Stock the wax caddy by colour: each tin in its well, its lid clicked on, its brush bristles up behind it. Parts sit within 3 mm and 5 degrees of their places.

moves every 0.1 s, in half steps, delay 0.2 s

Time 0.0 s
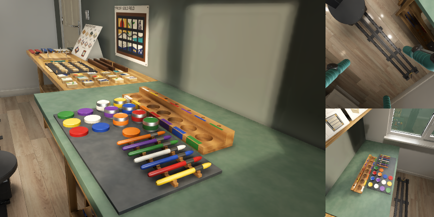C520 R306517456500600500583500555128e269426499

hold
B501500501
B503500504
B506500508
B510500512
B514500516
B517500520
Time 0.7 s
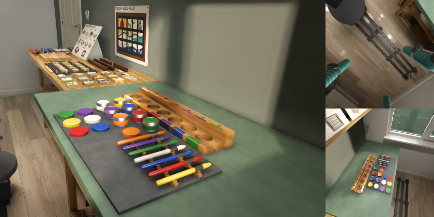C520 R308517456500600499583500556128e271426499

B520499524
B524498528
B528498531
B531498534
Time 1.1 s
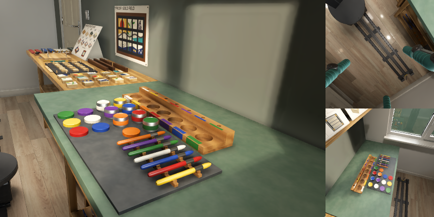C520 R318517455500600499579500561128e279426496

B535496538
B539494541
B543493544
B545491547
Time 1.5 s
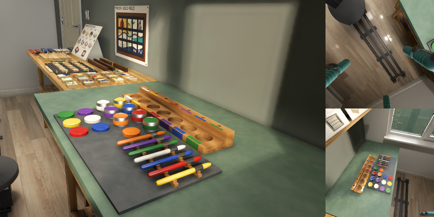C520 R337517453500600499573500569128e294426490

B548488550
B552485552
B555482554
B557479557
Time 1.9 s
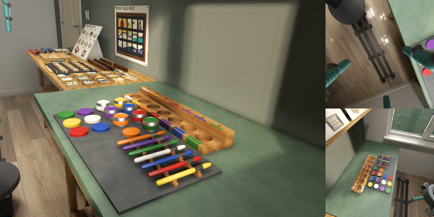C520 R362517452500600500562500578128e314426481

B559476559
B560472560
B560468561
B561464563
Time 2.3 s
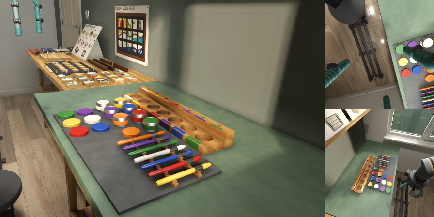C520 R390517450500600500548500588128e337426471

B561460564
B560456564
B558453564
B556450565
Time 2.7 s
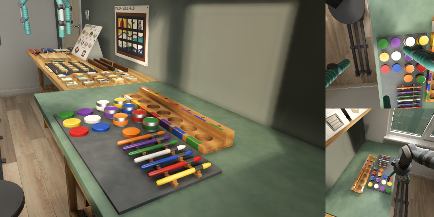C520 R417517449500600500530500595128e361426460

B553448564
B550446564
B546444564
B543443563
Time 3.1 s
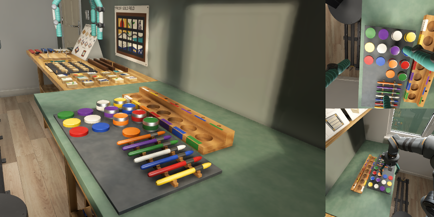C520 R438517449500600500513500599128e384427449

B539443561
B535443560
B531444559
B527445557
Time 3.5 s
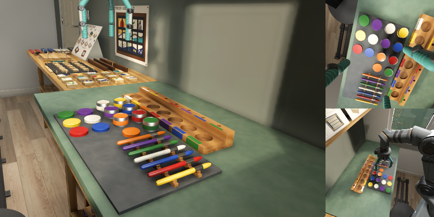C520 R458517450500600500492500600128e402426439

B523447555
B520449553
B517452550
B513454548
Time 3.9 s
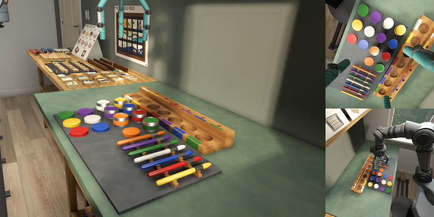C520 R467517452500600500476500597128e415427432

B510458545
B509462541
B507465538
B504468535
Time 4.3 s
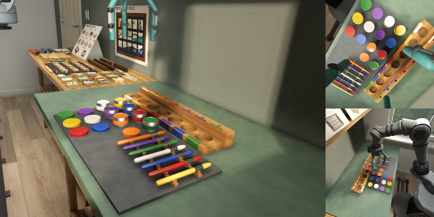C520 R473517454500600500460500592128e424427426

B503471532
B503475529
B502479525
B501483521
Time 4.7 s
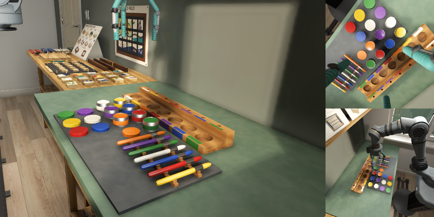C520 R474517456500600500451500587128e428426423

B500486517
B500489513
B500492509
hold
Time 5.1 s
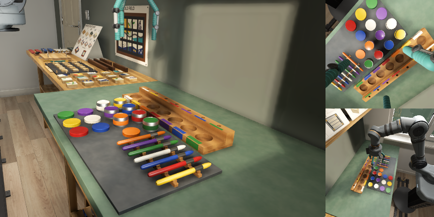C520 R473517457500600500445500584128e430426421

hold
hold
hold
hold
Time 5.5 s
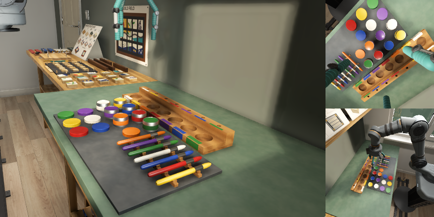C520 R473517457500600500444500583128e430426420

R494504503500504500460
R482510511500510500460
R467520523500518500460
R453528531501524498460
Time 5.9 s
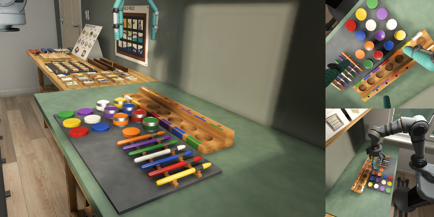C520 R472517458500600500445500583128e430426421

R445532536501530498460
R439534539500532500460
R439536539500532500464
R440534537501532498500
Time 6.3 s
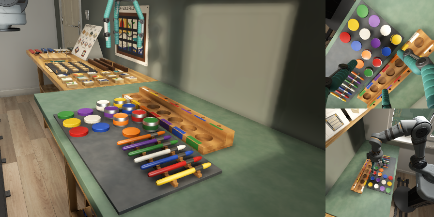C520 R463523464501600501460500592098e425426424

R444532535503532499500
R448530531503528499500
R464522523500520500500
R478512515500512500500
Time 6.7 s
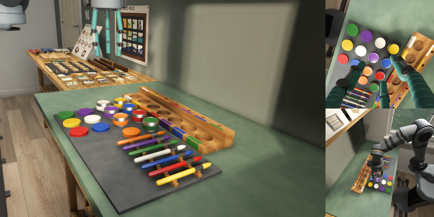C520 R450530472502600501484499599062e420426431

R490506506502506501500
hold
hold
R502498501500500500500
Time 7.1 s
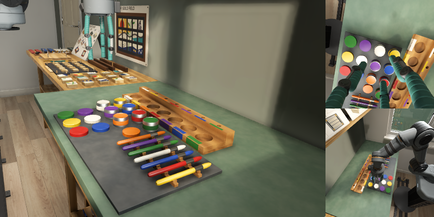C520 R445534476502600501495499600062e417426435

hold
R499500502
R500502500
R500510500e500510500
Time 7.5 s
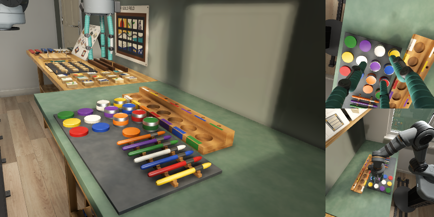C520 R445534476502600501495499600062e417426435

R500524500e500526500
R500540500e500538500
R500550500e503544504
R500550500e503544504
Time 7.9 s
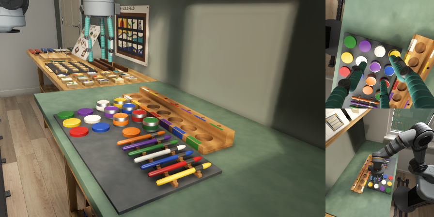C520 R445536476502600501495499600062e417429435

R500546500e502542501
R500542500e500542500
R500538500e499540497
R500528500e497538494
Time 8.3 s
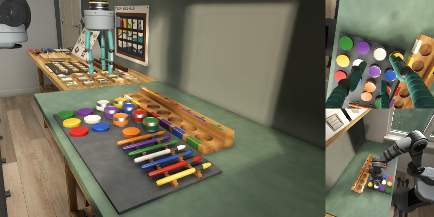C520 R445547476502600501495499600062e418438436

R500514500e497522494
hold
hold
hold
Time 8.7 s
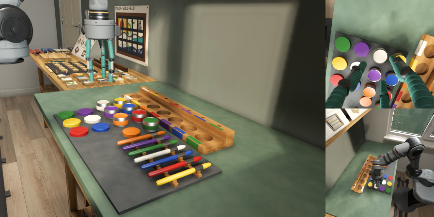C520 R445553476502600501495499600062e417446435

hold
R500510500
R500520500
R500540500
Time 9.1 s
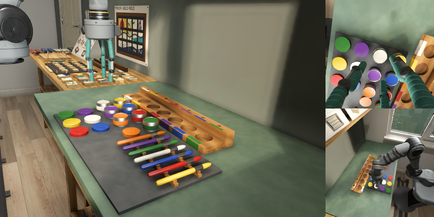C520 R445553476502600501495499600062e418446435

R499558502
R499564502
R500560500
R500544500
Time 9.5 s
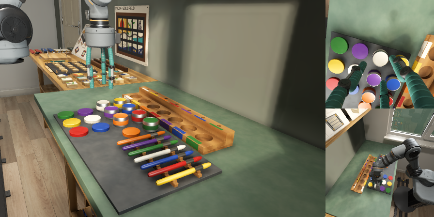C520 R445562476502600501495499600062e420448439

R500528500
R498512499
hold
hold
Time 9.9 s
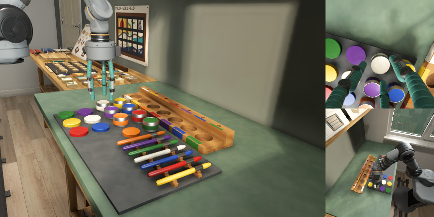C520 R445572477502600501495499600062e423452444

hold
R503508502502500501500
R503516504
R503524504
